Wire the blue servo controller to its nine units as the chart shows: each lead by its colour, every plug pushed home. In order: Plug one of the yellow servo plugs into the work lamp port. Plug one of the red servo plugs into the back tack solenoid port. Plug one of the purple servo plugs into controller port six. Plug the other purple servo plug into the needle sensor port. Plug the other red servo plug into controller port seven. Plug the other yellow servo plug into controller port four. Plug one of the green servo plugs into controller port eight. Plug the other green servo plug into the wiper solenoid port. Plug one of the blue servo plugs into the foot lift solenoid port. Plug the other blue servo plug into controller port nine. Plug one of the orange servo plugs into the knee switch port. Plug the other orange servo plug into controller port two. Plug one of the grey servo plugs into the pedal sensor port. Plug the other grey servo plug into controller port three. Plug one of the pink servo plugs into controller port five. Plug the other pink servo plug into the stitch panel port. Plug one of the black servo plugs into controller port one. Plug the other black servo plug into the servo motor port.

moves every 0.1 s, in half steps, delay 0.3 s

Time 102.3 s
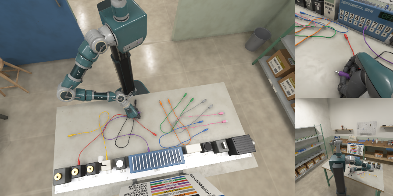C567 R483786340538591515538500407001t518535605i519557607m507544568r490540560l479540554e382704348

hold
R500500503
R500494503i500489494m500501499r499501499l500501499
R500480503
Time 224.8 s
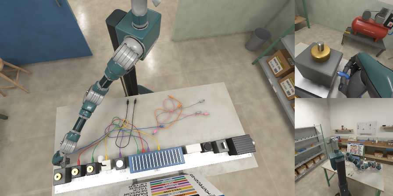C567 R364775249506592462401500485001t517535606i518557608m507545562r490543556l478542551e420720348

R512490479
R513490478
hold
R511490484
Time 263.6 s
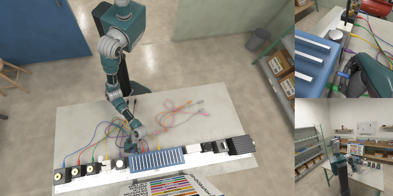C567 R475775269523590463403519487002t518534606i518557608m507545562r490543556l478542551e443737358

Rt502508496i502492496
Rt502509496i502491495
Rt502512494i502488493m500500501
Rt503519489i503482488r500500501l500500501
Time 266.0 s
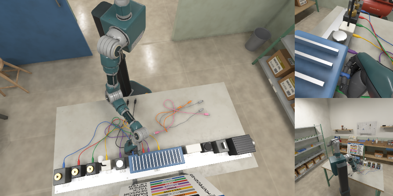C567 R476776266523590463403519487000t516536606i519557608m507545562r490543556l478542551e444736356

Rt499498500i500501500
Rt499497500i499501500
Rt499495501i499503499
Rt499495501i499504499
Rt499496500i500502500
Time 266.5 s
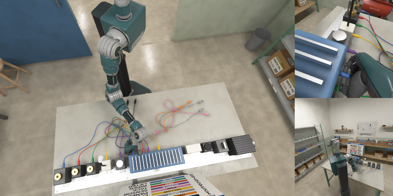C567 R476775266523590463403519487004t515534606i519559609m507545562r490543556l478542551e444736356

hold
R501496504t499497500
R498480514
R496462528498498501500t500496501i500503500m500499503r500499502l500499501
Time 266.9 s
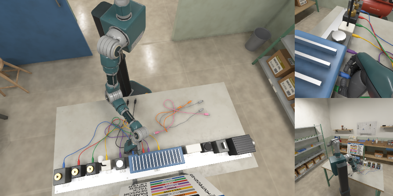C567 R476775267523590463403519487009t515530605i518562608m507545562r490543556l478542551e443736356

R497452552498490501500t502500501m500499507r500497503l500498505
R498452574500476503500t502500500i499504499m500499509r500498506l500499504e449506538
R505466584498458504500t502501500r500499504l501498504e427502546
R512480580496444505500m500500504l501499504e415494546
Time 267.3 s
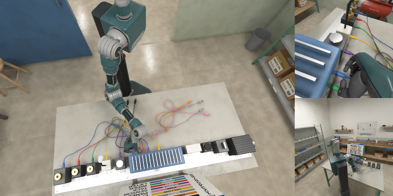C567 R476770270523590463403519486012t515527606i518564608m507544564r490542557l478541551e442737358

R517490580496438505500m500500503r500500502l501499504e412486546
R517494577496436505500r500500502e410478540
R517496577496436505500r500500502e409470535
R517494577497436502500r500500502e411462528
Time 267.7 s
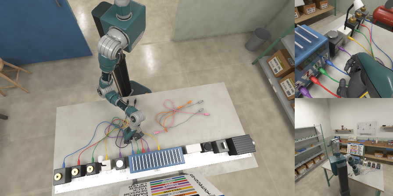C567 R478764287531590470412516456013t517528606i517567607m507543573r490540562l479539557e429737367

R518492574497438502500r500500502l500500501e417456522
R517492570496442501500r500500502e424454514
R514492559496452501500e436456508
R513494550496460501500e448462501
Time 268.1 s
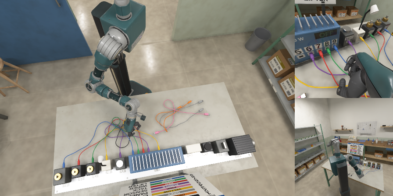C567 R481763303538591484440512421013t517528606i517567607m507543574r490540564l479539559e411731375

R511496539496468501500
R507498530497476500500
R505498516500486500500
hold
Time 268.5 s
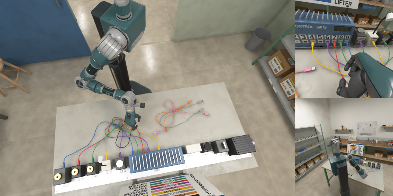C567 R484762315541591495469508405013t517528606i517567607m507543574r490540566l479539560e397723377

hold
hold
hold
hold
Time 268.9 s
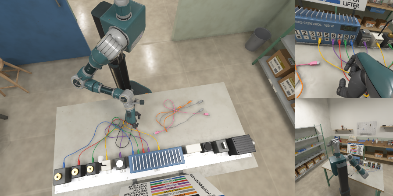C567 R485762318541591498478508403013t517528606i517567607m507543574r490540566l479539560e394720376

hold
R503500500
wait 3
B502502500
B508506500
B516513500
B525521500
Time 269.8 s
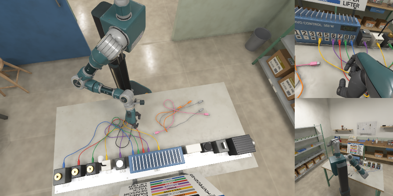C567 R485762318541591498477508403013t517528606i517567607m507543574r490540566l479539560e394720376

B532528500
B539534500
B545538501
B549542501
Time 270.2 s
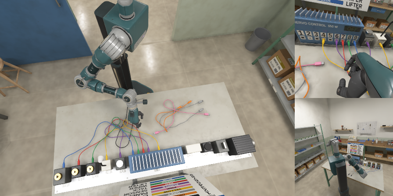C567 R492762319541591498477508403013t517528606i517567607m507543574r490540566l479539560e401720377

B552544501
B553545500
B553545500
B552544500
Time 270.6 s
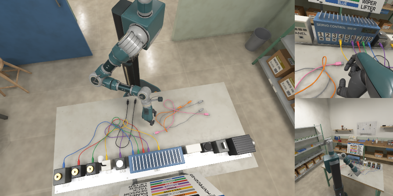C567 R516762324541591498478508403013t517528606i517567607m507543574r490540566l479539560e425720381

B549542500
B545538500
B539534501
B533528501
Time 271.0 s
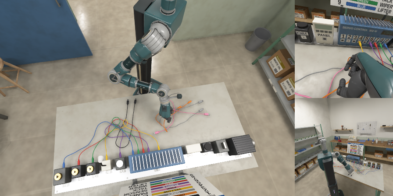C567 R544762329541591498478508403013t517528606i517567607m507543574r490540566l479539560e453720386

B526522500
B518515500
B509508500
hold
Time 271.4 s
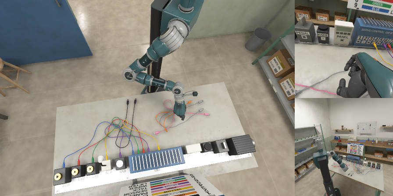C567 R567762332541591498478508403013t517528606i517567607m507543574r490540566l479539560e475720390

hold
hold
hold
hold
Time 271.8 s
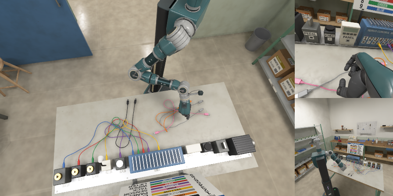C567 R573762334541591498478508403013t517528606i517567607m507543574r490540566l479539560e481720391

R504502509498490501500
R506506518498478501500
R506510528497464500500
R509512536494454499500e457446472
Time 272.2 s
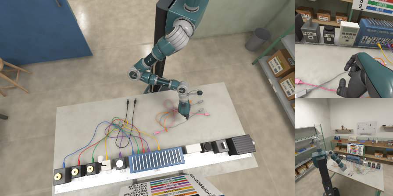C567 R572762334541591498478508403013t517528606i517567607m507543574r490540566l479539560e481720391

R512508543494446499500
R514504549494440499500
R516502555493438498500
R518504564493440498500
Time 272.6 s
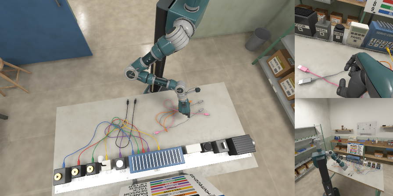C567 R574764339540591505501505400013t517528606i517567607m507543574r490540566l479539560e475713388

R520522570496452498500
R518544568499468498500e507506492
R515558551e511528514
R510558530
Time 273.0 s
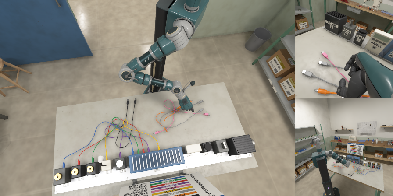C567 R577765351536592518543501410013t517528606i517567607m507543574r490540566l479539560e469700378

R505548514500500500500
R502534506
R500516500
R500506500
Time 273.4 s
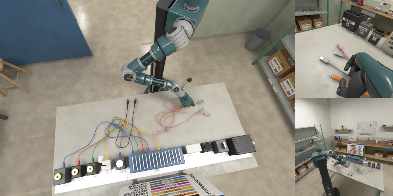C567 R579775361534591522555500416013t517528606i517567607m507543574r490540566l479539560e471705380

hold
hold
R508504504
R514512505t500501500i500498500
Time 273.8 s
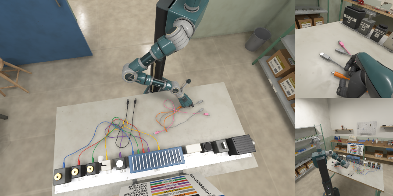C567 R579780362534591522555500417013t517528606i517567607m507543574r490540566l479539560e472707382

R516516505t500503499i500497499l500500499
R515516504t500501500i500499500l500501500
R511516504t500503499i500498499m500500499r500500499l500500499
R504516502t500499501i500500501m499500500r499500500l501500500
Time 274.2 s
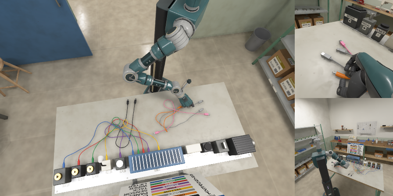C567 R581781362534591522555500417012t517528606i517566607m507543574r490540566l479539560e474709383

R501516502
R501512502m500500501r500500501
R501508502
hold
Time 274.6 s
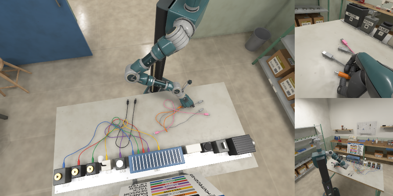C567 R582785363534591522555500416009t517530606i518565608m506543574r490540566l479539559e476712384

hold
R501506502t500502501i500497500
Rt500505500i500495500
hold
